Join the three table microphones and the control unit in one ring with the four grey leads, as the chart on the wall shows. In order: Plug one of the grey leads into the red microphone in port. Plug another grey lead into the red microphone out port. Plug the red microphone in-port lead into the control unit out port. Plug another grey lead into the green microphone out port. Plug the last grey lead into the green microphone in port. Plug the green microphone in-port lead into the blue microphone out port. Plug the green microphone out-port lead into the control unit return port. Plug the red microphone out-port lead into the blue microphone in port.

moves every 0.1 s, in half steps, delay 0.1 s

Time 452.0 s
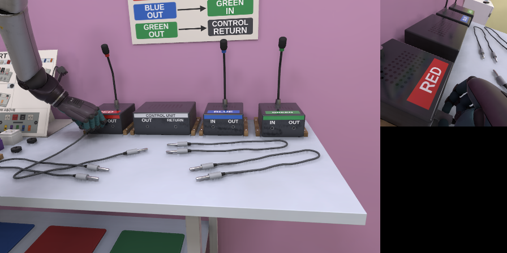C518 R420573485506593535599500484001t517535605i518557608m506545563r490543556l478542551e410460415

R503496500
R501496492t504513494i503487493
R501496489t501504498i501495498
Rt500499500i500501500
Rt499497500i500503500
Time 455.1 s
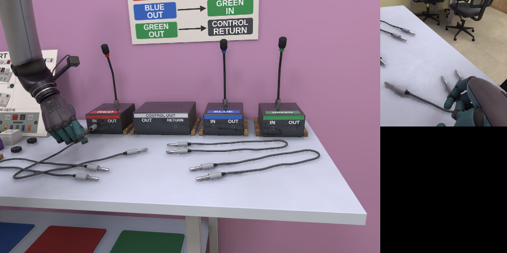C518 R429565441536590525536511407012t517528606i517567608m506544574r490540566l479539560e420446407

R512502449490566498500
R512504457489558499500
R512508467489550499500
R513512474489540499500
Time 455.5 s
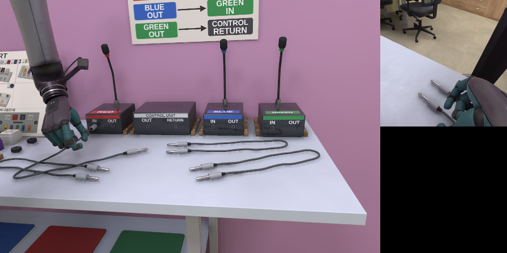C518 R431566432543590504497506400012t517528606i517567608m506544574r490540566l479539560e425450406

R513516481492530499500
R508514488
R503508495498508501500
R500502497
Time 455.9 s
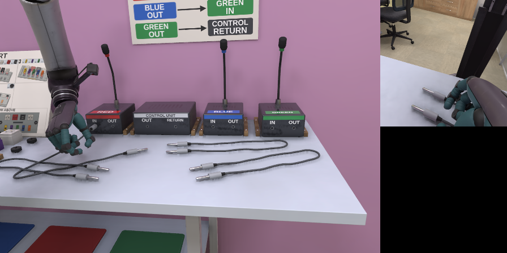C518 R433568428543590490477500403012t517528606i517567608m506544574r490540566l479539560e428456407

hold
hold
R507510492500502500500
R513522484500506500500
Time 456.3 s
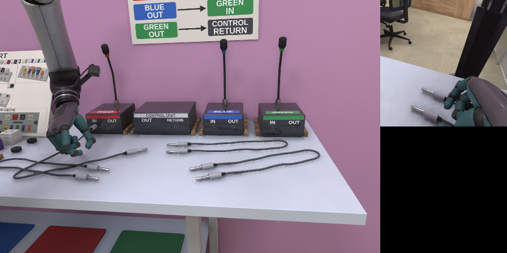C518 R433569428542590489476500403012t517528606i517567608m506544574r490540566l479539560e429456407

R518532481500508500500
R516534482500508500500
R511532486
R510530490
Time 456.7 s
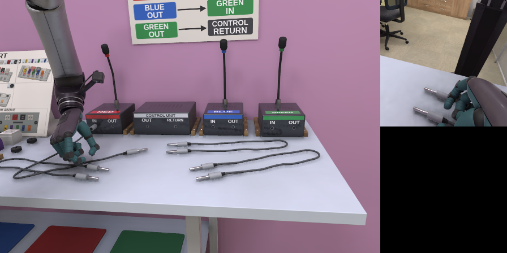C518 R435573425542590488472500404012t517528606i517567608m506544574r490540566l479539560e431459407

R508524494
R506520495
R503514497
R503508497
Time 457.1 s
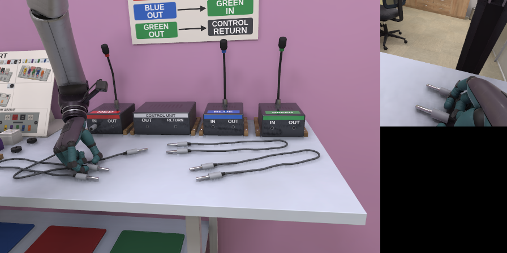C518 R437578424542590487471500404012t517528606i517567608m506544574r490540566l479539560e431463407

R502504499
hold
Rt500505500i500495500
hold
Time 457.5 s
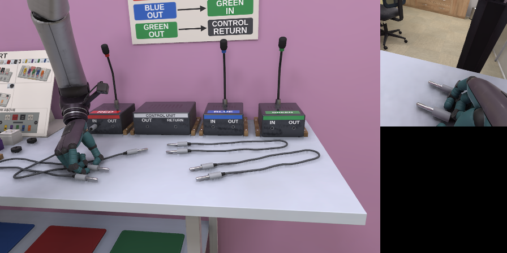C518 R437579424542590487471500404012t517528606i518567608m506544574r490540566l479539560e431464407

Ri500495500
Ri501495500
Ri501495500
Rt500501500i501495500
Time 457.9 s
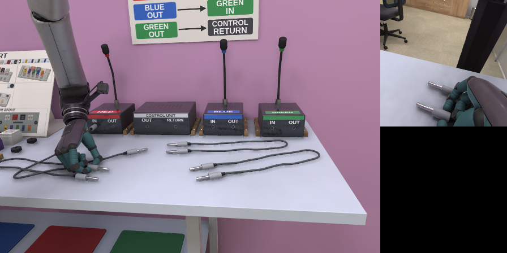C518 R437579424542590487471500404005t518532606i518562608m506543574r490540566l479539560e431464407

Ri500499500
Rt500506497i501493496m500500499r500500499l500501499
Rt501513493i502487492m500500497r500500497l501500497
Rt502518490i504482489
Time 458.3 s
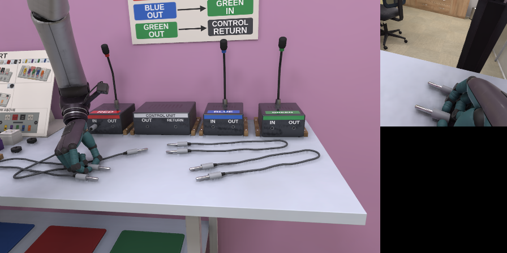C518 R437579424542590487471500404003t518533606i519559608m506543574r490540566l479539560e431464407

Rt502513494i503487493m500500497r500500497l501501497
Rt501509497i502491496m500500497r500500497l501501497
Rt501507497i502492497m500500497
Rm500500497r500500497l500500498
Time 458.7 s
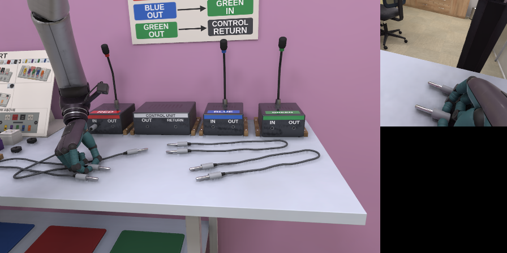C518 R437579424542590487471500404001t518534606i518557607m506544570r490540562l479540556e431464407

R500500497m500500497r500500497l500500498
hold
Ri500492495m500500497r500501497l500501498
hold
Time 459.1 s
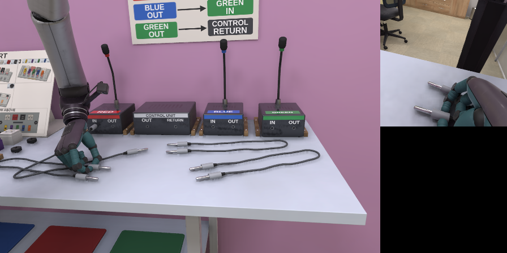C518 R437579424542590487471500404001t518534606i520557608m506544566r490540559l479540553e431464407

R500494497502498499500
R500482500502494499500m500501498r499501499l500501499
R500472500503486500500
R501468504504476499500
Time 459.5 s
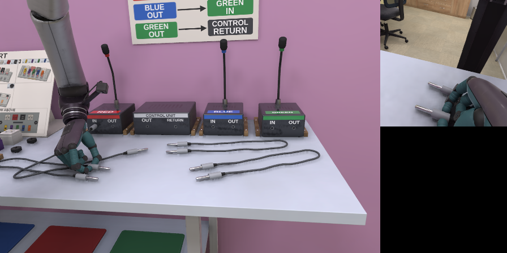C518 R437579424542590488472500404001t518534606i518557608m506544564r490541557l479541552e431463407

R501468507506466501500t500508496r500502499
R500470513506456501500
R500472518506446501500
R499476524506438501500
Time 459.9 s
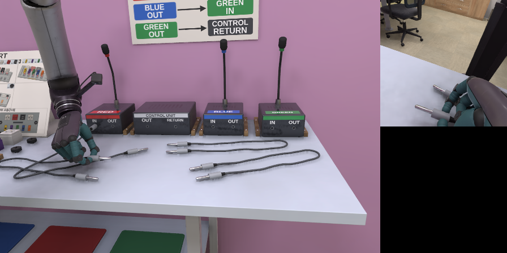C518 R437573426543590498490503401002t518534606i518557608m506545563r490543556l478542551e429456406

R500480531506434501500
R498484535504432499500
R497486541503432500500
R498488545503432500500t501509496i502491496
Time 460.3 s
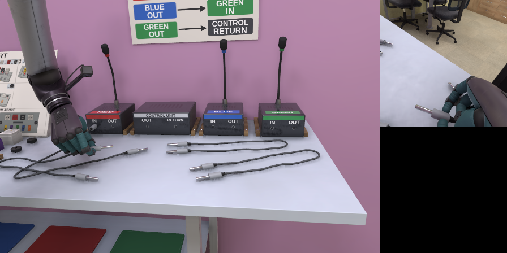C518 R437570432540590517528506404002t517534606i518557608m506545563r490543556l478542551e424449406

R499492550501432502500t501508496i502492496
R499494552502432499500t501509496i502491496
R497498559500432497500t501511495i502489494
R493498565500432497500t501512494i501488493
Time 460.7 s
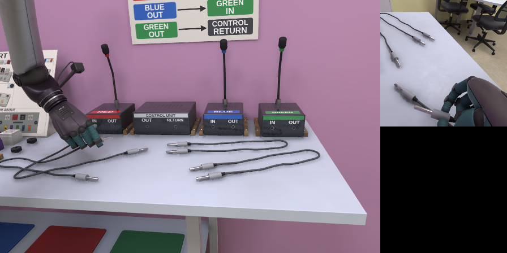C518 R436569441529590532564507423002t518534606i520557608m506545563r490543556l478542551e421445406

R494500572499432496500t502514492i501486491
R495504576498434494500t503516490i499486490
R493508578498440494500t504518489i499485490
R494510575498448494500i502484490
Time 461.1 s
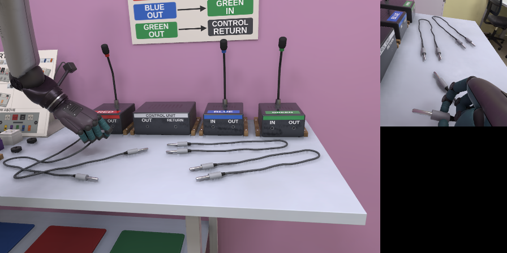C518 R435569454516590541589505455001t516534606i520556607m506545563r490543556l478542551e417444407

R495512566499458493500
R498516558501470494500
R498514542500482497500
R500508523t502516491i503485491
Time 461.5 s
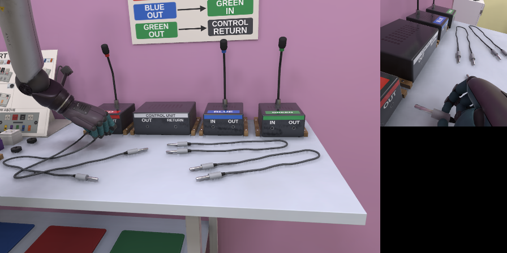C518 R433571466508590543598500481001t517534606i519556607m506545563r490543556l478542551e416448409

Rt502511494i502489494m500501499r500500499l500501499
Rt501508496i501493496
R502498499502500499500
hold
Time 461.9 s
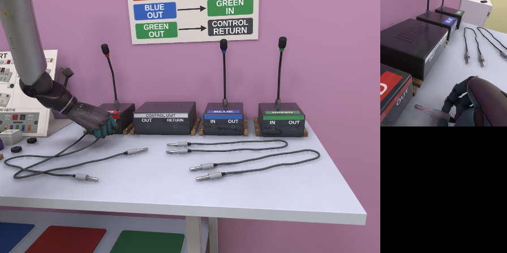C518 R433573469506590543599500485002t518534606i519557608m506545562r490543555l478542550e415450410

Rl500499500
hold
R500500500
R502502506
R502506512
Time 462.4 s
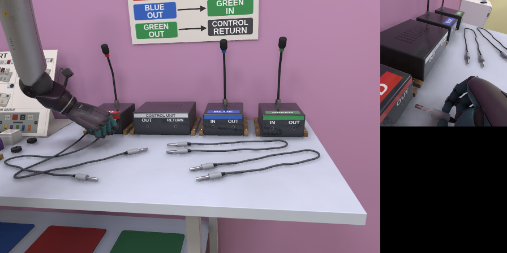C518 R433573469507590543599500485002t517534606i518557608m506546562r490543555l478542550e415450410

R504506517
R503506516
R503502516
R503500513
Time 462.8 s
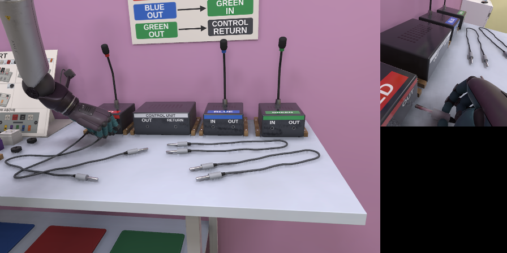C518 R434574472507590543599500485002t517534606i518557608m506546562r490543555l478542550e415452411

R503498513
R502496512498500501500
R500496510496502501500
R501496507494504502500
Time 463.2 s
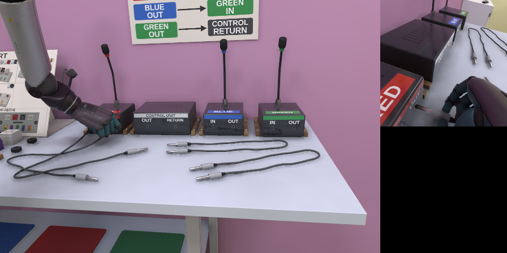C518 R434574475507590543599500485002t517534606i518557608m506546562r490543555l478542550e415453411

R502496509493504501500
R501496507
R501496504496502501500
hold
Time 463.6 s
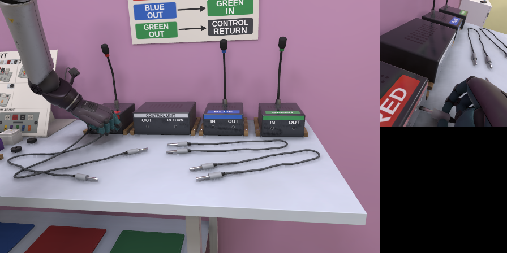C518 R434573477507592540598500483002t517534606i518557608m506546562r490543555l478542550e416454412

hold
hold
R501498504
R502498512
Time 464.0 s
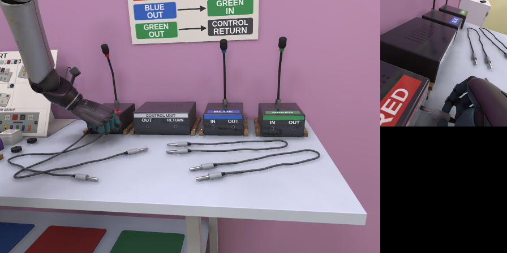C518 R434573477507592538598500482002t517534606i518557608m506546562r490543555l478542550e416454411

R504498517
R505498522t501509495i502491495r500500501
R503498523t501511494i502489494m500499501
R503498523t501512493i502488493
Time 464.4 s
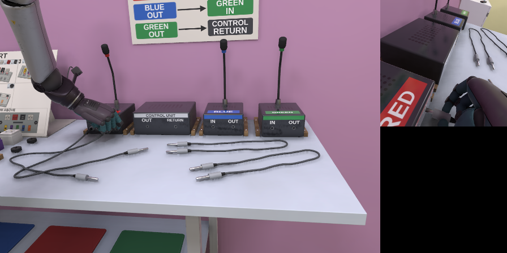C518 R434573479507592538598500482002t517534606i519557607m506546562r490543555l478542550e416456412

R503496526t503514492i503486492
R504496527t503515491i503485491
R503496526t504517491i503483490
R502496519i503483490
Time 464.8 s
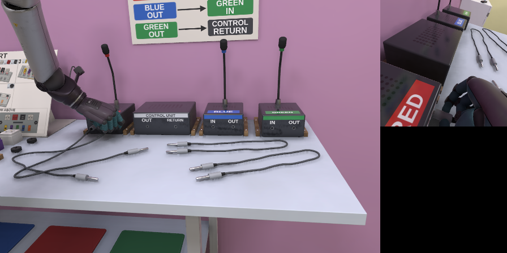C518 R435574482507592538598500482001t515535605i519557607m506545563r490543556l478542550e416458412

R501496514
hold
hold
R500496503
R498496491t504512494i502487493
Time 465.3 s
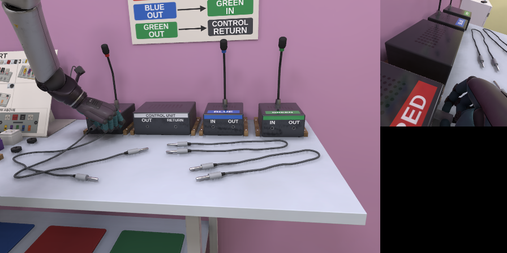C518 R435574483507592538598500481001t514535605i519557608m506545563r490543556l478542550e416458413

Rt502504498i501495498
R499498493t499499500i499501500
Rt498497500i498503499
R499498496t498495500i498504499
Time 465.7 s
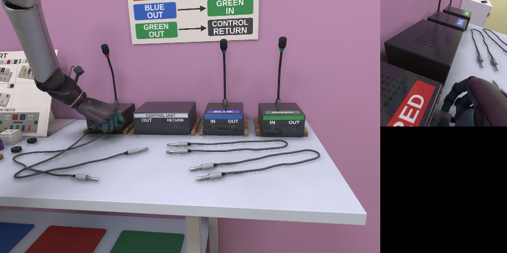C518 R435573482507592539598500482003t515534606i519559608m506545563r490543556l478542550e416457412

Rt501494501i499506499m500499505r500498503l501498502
Rt502497501m500498507r500497504l501498505
Rt503499500i500502500m500499509r500498506l501499504
Rt502501500m500500506r500499503l501499506
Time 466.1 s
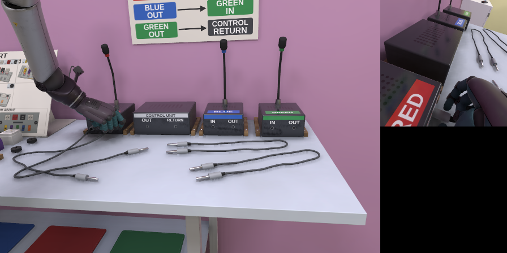C518 R435573482507592538598500482010t516529606i518565607m506543568r490541559l478540553e416457412

Rm500501504r500500502
Rr500500502l500499504
Rl500500502
Rm500500501r500500502
Rr500500502
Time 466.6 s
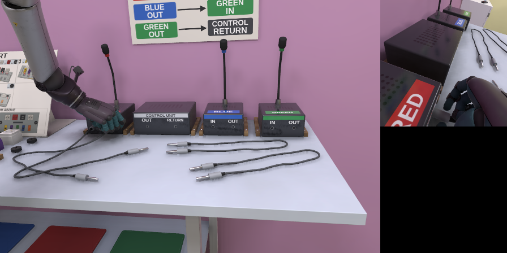C518 R435573482507592538598500482009t517530606i518564607m506544574r490540564l478539559e416457412

R502496496t500498500i499502500r500500502
R505488483503506500500r500500502
R509480467503516500500t500498500
R518478446504530502500
R527480435504542502500
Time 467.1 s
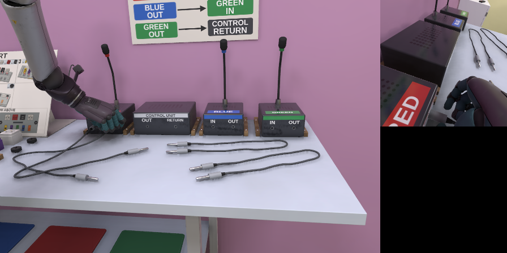C518 R435572480508592539598500479012t517528606i517566608m506544574r490540566l479539559e416455412

R533482424506554501500
R537482419504562499500
R537482416504568499500e512492493
R536484417502570499500
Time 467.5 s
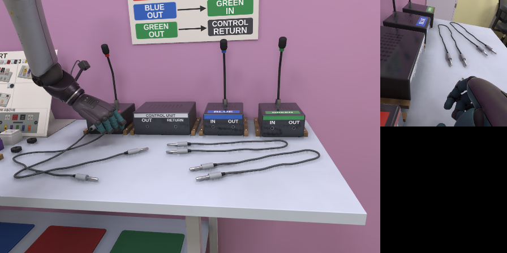C518 R441569468519590538588502452012t517528606i517566608m506544574r490540566l479539559e418451410

R532488422500568500500
R530490429499566498500
R526496440499560498500
R521500452497552497500
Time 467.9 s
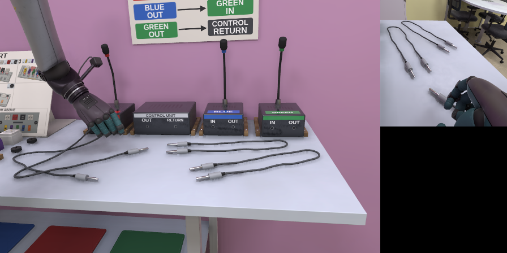C518 R447566454533590528561502421012t517528606i517566608m506544574r490540566l479539559e422451408

R518510468496540498500
R515516477497528500500
R510516487498516501500
R505510493500508500500
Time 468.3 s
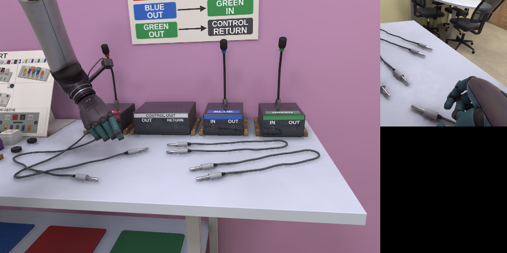C518 R451567447541590517538500408012t517528606i517566608m506544574r490540566l479539559e424455408

hold
hold
hold
R511510494500494500500
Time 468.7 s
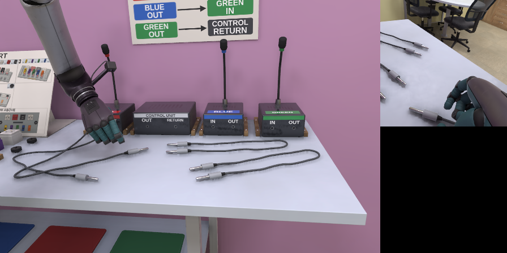C518 R451569447541590515535500406012t517528606i517566608m506544574r490540566l479539559e425456408

R519522492500490500500
R527530489500490500500
R524532491500490500500
R519530495
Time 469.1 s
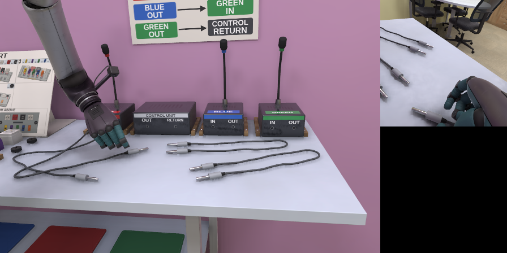C518 R455573446540590517539500408012t517528606i517566608m506544574r490540566l479539559e426458408

R513530497
R509526498
R506520501
R503514500
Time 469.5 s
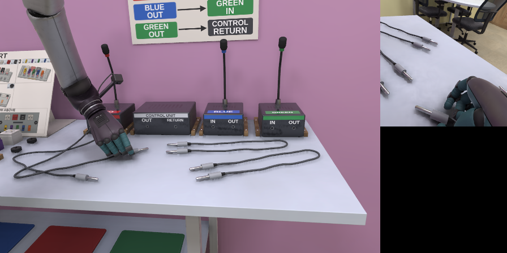C518 R457578445540590518541499409012t517528606i517566608m506544574r490540566l479539559e427462409

R502508499
hold
hold
hold
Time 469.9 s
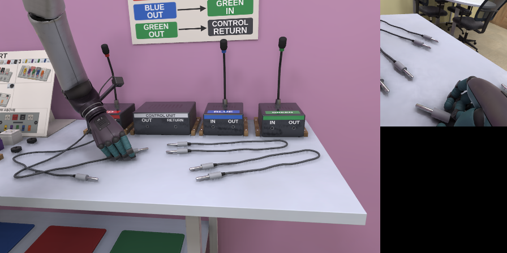C518 R457579446540590518541500409012t518528606i517566608m506544574r490540566l479539559e427463409

Rt500505500i501495500
hold
hold
Ri500495500
Ri500495500
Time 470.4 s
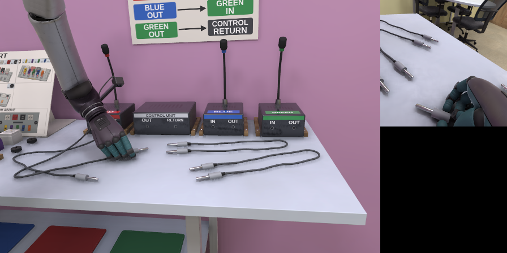C518 R457579446540590518541500409006t518532606i518562608m506544574r490540566l479539559e427463409

Rt499497500i500495500
Rt500498500i500499500
R500500500t500506497i501495497m500500498r500500499l500500499
Rt501514494i502489493m500500497r500500497l501500497
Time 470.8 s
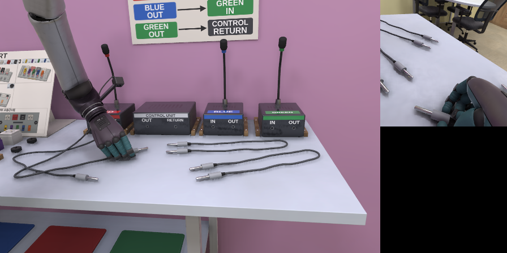C518 R457579445540590518541500409005t518531606i518558608m506544574r490540566l479539559e427463409

Rt502518491i503485490m500500497
Rt501511495i502489494m500500497r500500497
Rt501508497i502491496m500500497r500500497l501501497
Rt501506498i502493497m500500497
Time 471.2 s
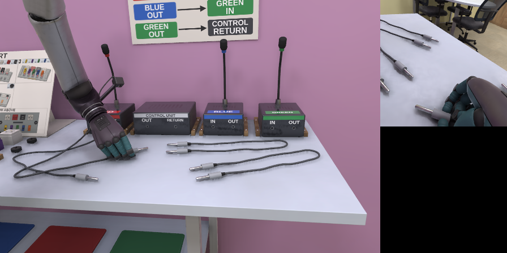C518 R457579446540590518541500409001t518534605i519557607m507544570r490540563l479539556e427464409

Rm500500497r500500497
Rm500500497r500500497l500500498
hold
R502492499500498500500t501507496i500492496m500500497r500501497l500500498
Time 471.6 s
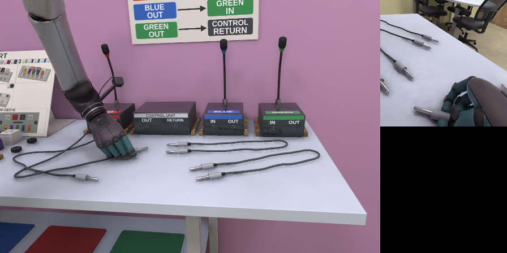C518 R457579446540590518541500409001t518534606i520557607m507544567r491540559l479540553e427463409

R503480500501492502500
R504470505503484500500
R506466511503476500500m500501498r499501499l500501499
R507470518502464499500
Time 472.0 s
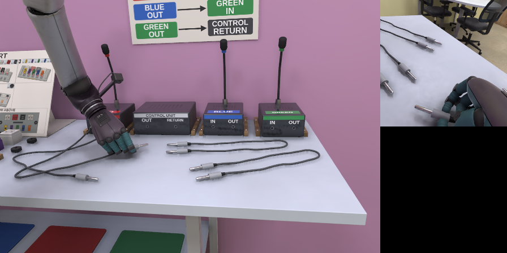C518 R457576446539590521546500411001t518534606i519557607m507544564r491541557l479540552e427460409

R510476525502450499500
R511482532502440499500r500502499l500501500
R511488535500432500500
R512490537500430500500
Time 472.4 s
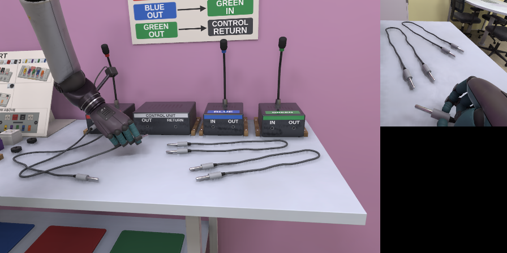C518 R459572452531589532570501429002t518534606i519557607m507545563r490542556l478541551e426454407

R511492535499430498500t501509495i502491495
R511494535499434498500t501511494i502489494
R508496532500442500500t501512493i502487493
R508500529500452500500t501514492i502486491
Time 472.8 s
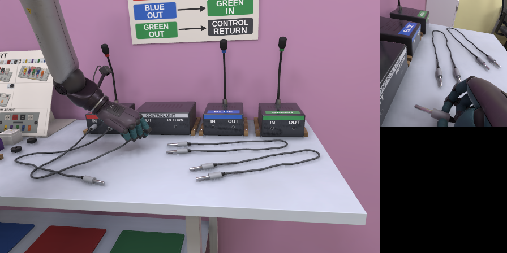C518 R460571459517590541593500463002t518534606i519557607m507545563r490543556l478542551e426449405

R509504526500464500500t502516491i503485490
R508506522500476500500t501515492i501485491
Rt501510494i501489494m500501499l500500499
R501502504t501507497i501493497
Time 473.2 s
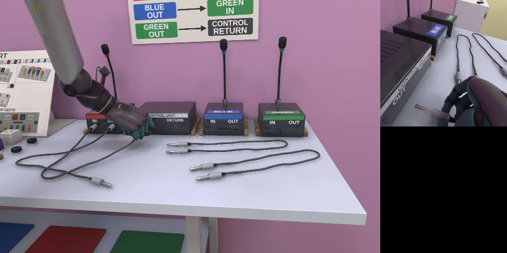C518 R461572464507590543599500483001t518534606i519557607m507545563r490543556l478542551e427448404

Ri500493496
hold
Rt501507496m500499501
R500498497
